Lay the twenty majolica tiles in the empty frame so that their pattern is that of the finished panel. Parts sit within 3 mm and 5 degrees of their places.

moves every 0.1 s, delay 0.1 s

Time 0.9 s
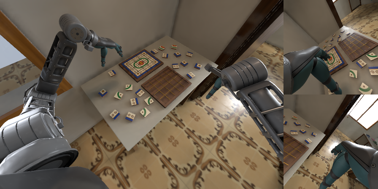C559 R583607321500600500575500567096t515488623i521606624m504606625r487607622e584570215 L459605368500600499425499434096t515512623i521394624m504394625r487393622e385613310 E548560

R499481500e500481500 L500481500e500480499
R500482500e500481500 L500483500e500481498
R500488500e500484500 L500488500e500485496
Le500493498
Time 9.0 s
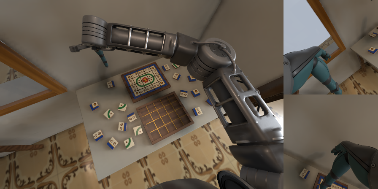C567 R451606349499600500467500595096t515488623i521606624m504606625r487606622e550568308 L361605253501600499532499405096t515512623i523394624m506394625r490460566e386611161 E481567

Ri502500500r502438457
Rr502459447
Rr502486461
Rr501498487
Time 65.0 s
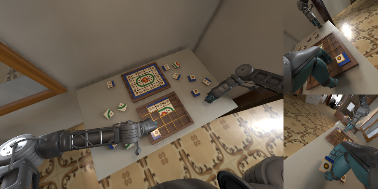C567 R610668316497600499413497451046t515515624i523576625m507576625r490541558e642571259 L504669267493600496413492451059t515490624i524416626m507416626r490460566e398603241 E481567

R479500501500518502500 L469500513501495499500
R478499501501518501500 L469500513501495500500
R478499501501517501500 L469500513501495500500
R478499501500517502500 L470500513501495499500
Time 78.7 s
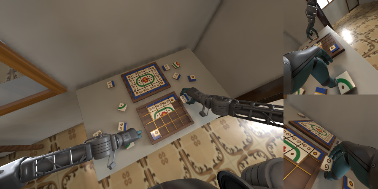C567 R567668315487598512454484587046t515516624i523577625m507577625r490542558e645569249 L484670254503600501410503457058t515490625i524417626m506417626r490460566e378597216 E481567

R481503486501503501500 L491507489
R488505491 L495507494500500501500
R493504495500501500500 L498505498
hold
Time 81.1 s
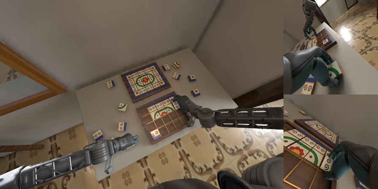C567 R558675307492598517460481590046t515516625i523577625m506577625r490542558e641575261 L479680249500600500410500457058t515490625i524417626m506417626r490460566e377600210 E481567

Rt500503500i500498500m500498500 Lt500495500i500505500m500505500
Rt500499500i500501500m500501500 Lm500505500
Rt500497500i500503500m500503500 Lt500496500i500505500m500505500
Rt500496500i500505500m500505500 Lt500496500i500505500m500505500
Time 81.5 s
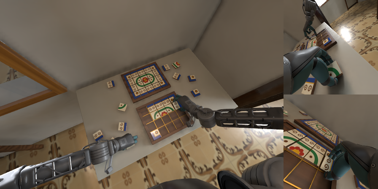C567 R558675307492598517460481590048t515515625i524578626m506578625r490542558e641575261 L479680249500600500410500457050t515486625i524421626m506421626r490460566e377600210 E481567

Rt500495500i500505500m500505500r500499503 Lt500501500
Ri500503500m500503500r500499505 Lt501496499i499501499m500501499r500500499
Rt500498500r500499505 Lt501492499i499502499m500502499r500500497
Rr500499505 Lt501491499
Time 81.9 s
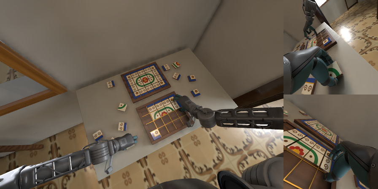C567 R558675307492598517460481590058t515510625i524583626m506583625r490541561e641575261 L479680249500600500410500457047t515486624i524424625m506424625r490460565e377600210 E481567

R500497500 L500498500i500504500m500504499r500500497
R500494500 L500495500r500500497
R501490503r500500501 L501490501
R504487507499501500500 L503486502r500500497e499493506
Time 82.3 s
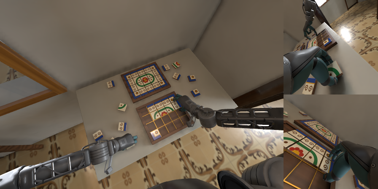C567 R558673307492598517460481590058t515510625i524583626m506583625r490540565e641574260 L479678249500600500410500457046t515485624i524423625m507424625r490460561e377599210 E481567

R510488514498502500500 L509483505
R514491522498503499500 L516481509499500500500
R518494529498504499500 L525484514498500501500t500493499r500499498
R521496533498504499500 L532488519
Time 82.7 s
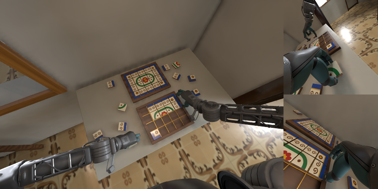C567 R562669314494599515463484591058t515510625i524583626m506583625r490540566e643572256 L484671252500600499410500457046t515485624i524423625m507424625r490460559e378598215 E481567

R523498534497504499500 L540493524499501501500
R523499533497505499500 L545497526498501501500
R522499534497505499500 L548498528498500501500e543512545
R521499534498505499500 L548499528498500501500e545508542
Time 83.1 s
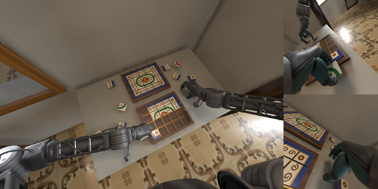C567 R572668329496599511469488594058t515510625i524583626m506583625r490540566e643571256 L502669262498600497409497458046t515485624i524424625m507424625r490459557e391604233 E481567

R522499534498505499500 L547499528e546505537
R522500533497505499500 L547499528499501501500e547505532
R522499534497505499500 L548499527498501501500e549503528
R522499534497504499500 L548500527498500501500
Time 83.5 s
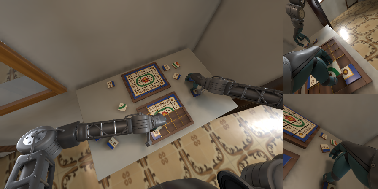C567 R582668343498600507476493597058t515510625i524583626m506583625r490540566e641571260 L523668274496600494409493459046t515485624i524424625m507424625r490459557e411606249 E481567

R521501532497504499500 L545500527499500501500
R520504530498504499500 L542501525499500501500
R516507525498504499500 L535501521499501500500e541512502
R512509519499503499500 L529503517499501500500e536521493
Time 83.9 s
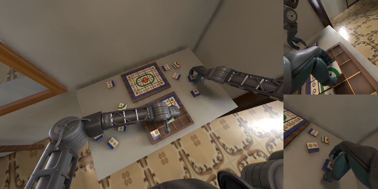C567 R591669357499600502482497598058t515510625i524583626m506583625r490540566e638573266 L542669285494599491409491459046t515485624i524424625m507424625r490459557e433607258 E481567

R508510512499502499500 L520506511e527517493
R505509506 L513506507
R501506503 L506504505
L502502502500500500500
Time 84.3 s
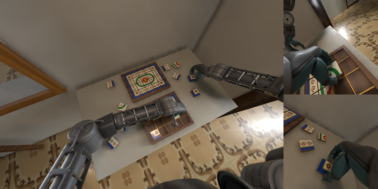C567 R594673362500600501484499599058t515510625i524583626m506583625r490540566e636575271 L550671290494599490409490460046t515485624i524424625m507424625r490459557e445613256 E481567

hold
hold
R500504500 L500507500499499500500
R500508500 L500513500498499499500
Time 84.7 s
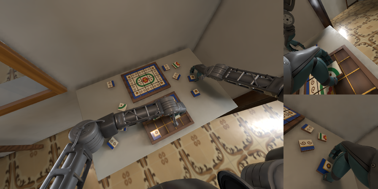C567 R594673362500600501484499599058t515510625i524583626m506583625r490540566e635575271 L551671290494599490409490460046t515485624i524424625m507424625r490459557e446613256 E481567

R500510499 L501511499
R500510499 L500506500
R500509500 L500502502
R500507501 L501501502501500501500
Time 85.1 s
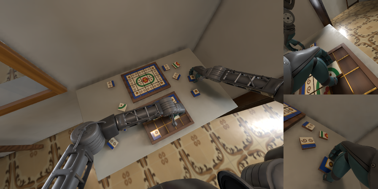C567 R594677361500600501484499599058t515510625i524583626m506583625r490540566e634576272 L551676290494599488409490460046t515485624i524424625m507424625r490459557e447615255 E481567

R500504501 L501501500504500502500
R500503500 L501501498506500503500e502504497
hold
hold
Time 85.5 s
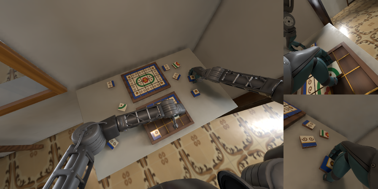C567 R594679362500600501484499599058t515510625i524583626m506583625r490540566e634577273 L551676290491599494409490459046t515485624i524424625m507424625r490459557e448616254 E481567

L500500501501500500500
hold
hold
Rt500505500i500495500m500495500 Lt500494500i500502500m500502500r500499500
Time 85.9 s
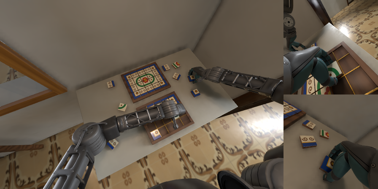C567 R594680362500600501484499599058t515510625i524583626m506583625r490540566e634577274 L551676290491599495409490459046t515485624i524424625m507424625r490459557e448616254 E481567

Lt500498500i500501500m500501500
Ri500495500m500495500 Lt500501500i500499500m500499500r500501500
Rt500504500i500495500m500495500 Lt500503500i500497500m500497500r500501500
Rt500504500 Lt500505500i500495500m500495500
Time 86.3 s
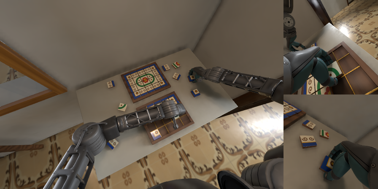C567 R594679362500600501484499599049t515514625i524578626m506578625r490540566e634577273 L551676290491599495409490459049t514487624i524423626m507423625r490459557e448616254 E481567

Rt500501500i500499500m500499500 Lt501505500i500494500m500494500r500501504
Rt500506499i500498499m500498499r500500499 Lt501502500r500501506
Rt501508499r500500497 Lr500501506
Rt501509499i500496500m500496499 L500499500t500499500r500500504
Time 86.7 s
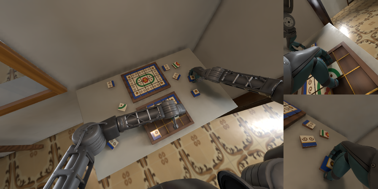C567 R594679362500600501484499599047t515515624i524577625m506577625r490540565e634577273 L551676290491599495409490459059t515491624i524417626m507417625r490460562e448616254 E481567

R500497500t500507499r500500497 L500496500r500500503
R500493500r500500497 L499492500
R500489499500499501500 L496489502500499500500
R499485498500498501500r500500497 L491486505500497500500
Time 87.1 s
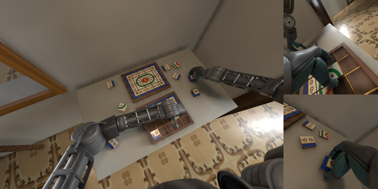C567 R594678361500600501484499599046t515515624i524576626m506577625r490540561e634577273 L551674290491600495409490459058t515490624i524417626m507417625r490460566e448615254 E481567

R497481493500495500500 L481488510500493500500
R496480488499492500500 L473491514500489499500
R494485483499489500500t501508499r500501499 L467495517500487499500
R493492479499486500500 L464498519501486499500
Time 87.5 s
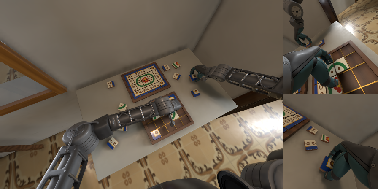C567 R593670358500600500475500597046t515515624i524576626m506576625r490540559e637574268 L542669295493600494415491448058t515490624i524417626m507417625r490460566e441615254 E481567

R492496476499483501500 L462499520501486500500
R491499474499482501500i499496499r500501499 L462500520501486500500
R491500473499482500500 L463500520501486500500
R491501472499481500500 L462500519501486500500
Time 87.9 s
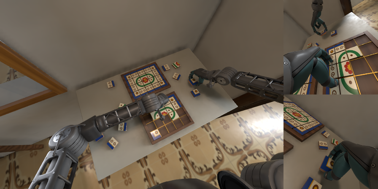C567 R589668347499600499452500587046t515515624i524576626m506577625r490542558e641572262 L525669304495600494428493431058t515490624i524417626m507417625r490460566e429615251 E481567

R491501472499481500500 L462500519501486499500e478498493
R491500473498481500500 L463500520501485499500
R490500473498481499500 L463499520501485500500
R491500473499481499500 L463500520501486500500
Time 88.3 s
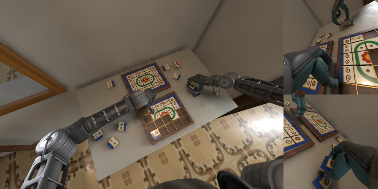C567 R585668335500600497429502570046t515515624i523577625m506577625r490542557e643570257 L509668312497600495445494417058t515490624i524417626m507417625r490460566e420615248 E481567

R491501472499481500500 L463500519501486500500
R491501472499481500500 L462500519501486500500
R491500473499481499500 L463500520501486500500
R490500473498481499500 L463500520501486500500e489496495
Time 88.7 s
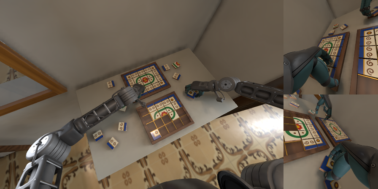C567 R581669322502600496412503547046t515515624i523577625m506577625r490542557e644569254 L493668321499600496464496407058t515490624i524417626m507417625r490460566e413615244 E481567

R490500473498481499500 L462500520501486500500e489495496
R491500473499482499500 L462499520501485500500e491497496
R491500473499482499500 L463500519501485501500e493498497
R491500473499481499500 L463500519501486501500
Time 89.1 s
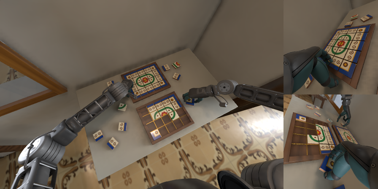C567 R577669310505600496402505521046t515515624i523577625m506577625r490542557e644569252 L476668330499600497486497401058t515490624i524417626m507417625r490460566e409614242 E481567

R491500473499481499500 L463500520502486500500
R490500473499482499500 L463500520502486500500
R491501472499482499500 L463500519501486500500
R491500473499481499500 L463500519501486501500
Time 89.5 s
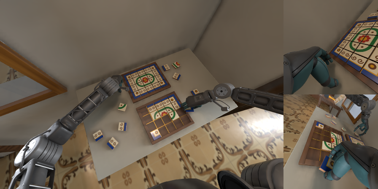C567 R573669298507600496401507493046t515515624i523577625m506577625r490542557e644569252 L460668339500600499507499400058t515490624i524417626m507417625r490460566e407613242 E481567

R491500475499482499500 L465502518501486501500
R491500477499484499500 L469504517501487501500
R493502480499487499500 L475507514501490501500e503496505
R495502483499490499500 L481509510501493500500
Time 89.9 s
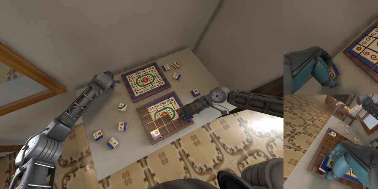C567 R569669287510599497407508465046t515515624i523577625m506577625r490542557e644570254 L445670347499600500528500404058t515490624i524417626m507417625r490460566e408611243 E481567

R496503488500492499500 L488509507500495500500
R497503492500495500500 L494509503
R499502496499498500500 L498505501
L499502500
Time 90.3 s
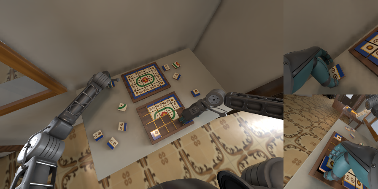C567 R568670283511599498410509458046t515515624i523577625m506577625r490542557e643570255 L441673349499600500532500405058t515490624i524417626m507417625r490460566e409612244 E481567

hold
Rt500507499
R500501501 L500501500
R501507501500499500500 L500504500
R501512500 L499507500
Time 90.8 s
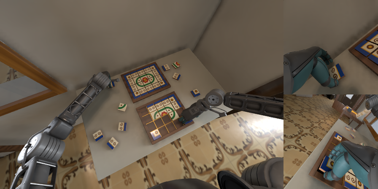C567 R568671283511599498410509458046t515515624i523576625m506576625r490542557e643570256 L441674349499600500532500405058t515490624i524417626m507417625r490460566e409612244 E481567

R500510500 L499509500
R500506501 L500510500
R499502500 L500509500
R498501500 L501507500
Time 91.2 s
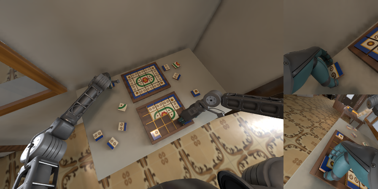C567 R568675283511599498410509457046t515515624i523576625m506576625r490542557e642572258 L441678349499600500532500405058t515490624i524417626m507417625r490460566e411613244 E481567

R499501499503500502500 L500505500
R501501498506500503500 L500503500
R501501498505500502500
hold
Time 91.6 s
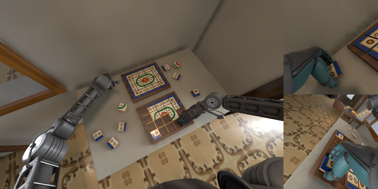C567 R567675283508600503410509457046t515515624i523576625m506576625r490542557e643571257 L441680349499600500532500405058t515490624i524417626m507417625r490460566e411614244 E481567

L499500501
hold
Rt500506500i500497500 Lt500494500i500505500m500505500
Rt500502500i500499500m500499500
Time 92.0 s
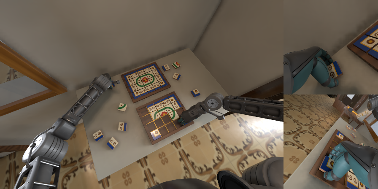C567 R567676283508600504410509457046t515515624i523576625m506576625r490542557e643571256 L440680349499600500532500405058t515490624i524417626m507417625r490460566e411614244 E481567

Rt500499500i500501500m500501500 Li500505500m500505500
Rt500497500i500503500m500503500 Lt500496500i500505500m500505500
Rt500495500i500505500m500505500 Lt500501500
Ri500506500m500506500r500499504 Lt500496500i499502500m500501500
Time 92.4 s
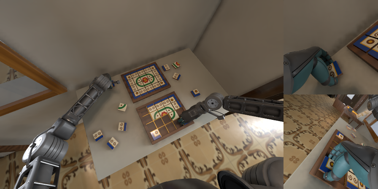C567 R567676283508600504410509457051t515513624i523578625m506578625r490542557e643571256 L441680349499600500532500405048t515485624i524423626m507423625r490460566e412614244 E481567

Rt500498500i500504500r500499505 Lt500492499i499502499m500501499r500500497
Rm500502500r500499506
R500499500r500499505 Lt501491499i500504499m499504499r500500497
R500496500 L500497500t501493500r500500497
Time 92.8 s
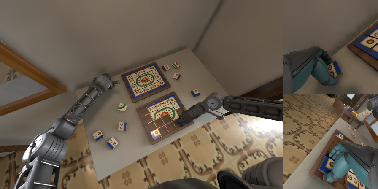C567 R567675283508600504410509457059t515510624i523583625m506583625r490541563e643571256 L441680349499600500532500405047t515484624i524422625m507422625r490460563e412614244 E481567

R500493501 L501494500
R500489505500502500500 L502489499501500500500r500500497
R501486511500504500500 L504486498501501500500
R501488520499507501500 L509483494500503500500
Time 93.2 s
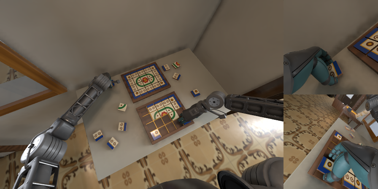C567 R567672284508600504409509459058t515510624i523583625m506583625r490540566e644570254 L441676349499600501532501405046t515484625i524423625m506423625r490460560e411613244 E481567

R501492529499510501500 L516482490500506500500t500492499r500499499
R500495536500512501500 L524485486501509500500
R500498539500514501500 L532490480501512500500e491500493
R500500539500515501500 L538495476502514500500r500499499e492501492
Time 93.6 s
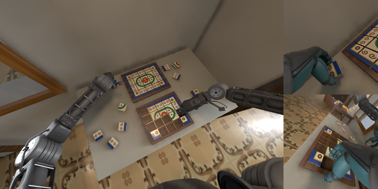C567 R568668297507600502404507474058t515510624i523583625m506583625r490540566e643570256 L450670344499600502522502402046t515484625i524423625m506423625r490459559e407613242 E481567

R500500540500514501500 L542498474502516499500
R500500540500514501500 L544501473501516499500
R501500540500514501500 L545501473501516499500
R501500540501514501500 L545500472502517499500
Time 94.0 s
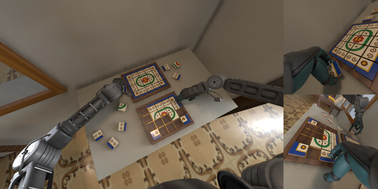C567 R568669315505600499400505496058t515510624i523583625m506583625r490540566e640572262 L468669332500600504499504400046t515484625i524423625m506423625r490458558e405615238 E481567

R500501540501515501500e491502516 L544500473502517499500e502504498
R499501539501515501500e490501517 L543501473501516499500e504503501
R500499541501514501500 L544500474501516498500e506504502
R501500539500514501500 L544500473501517498500e507504502
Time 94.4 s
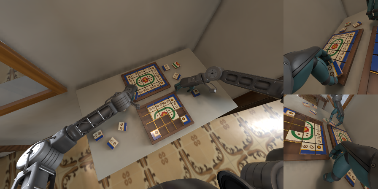C567 R567668332504600499402504518058t515510624i523583625m506583625r490540566e637573269 L487669320503600507474507404046t515484625i524423625m506423625r490458558e406617237 E481567

R501500539500514501500 L544501472501517499500e509504503
R500500540501514501500 L544501472501516498500e511504504
R500500540501515500500 L544501473501516498500e512504505
R500500540501515500500 L544500473501516498500e514504507
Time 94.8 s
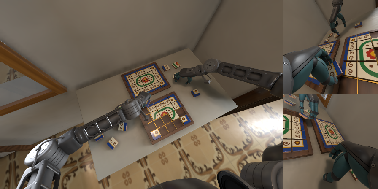C567 R568669350502600498408502538058t515510624i523583625m506583625r490540566e631575277 L507670308507599507451510413046t515484625i524423625m506423625r490458558e410619239 E481567

R500500539501514501500 L544500473501516498500e516503508
R500500539501514501500 L544500474501517498500
R500500539501514500500 L544500474501517498500
R500500540502514500500 L543501473501516498500
